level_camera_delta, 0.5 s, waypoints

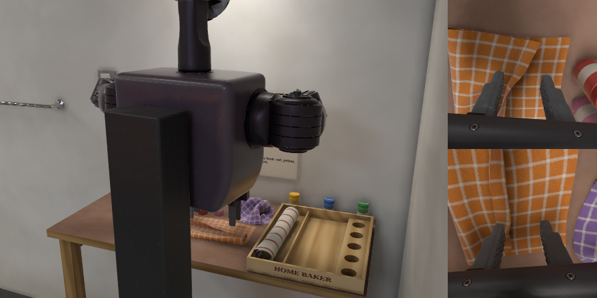R 36 626 1310, 0 100 0, 37 0 93, 40. L -105 625 1371, 0 100 0, 36 0 93, 42. Base. Camera 672, 0 28 96, 100 0 0

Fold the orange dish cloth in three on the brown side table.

R481503479501499500500 L503505485500500500500 B500500500
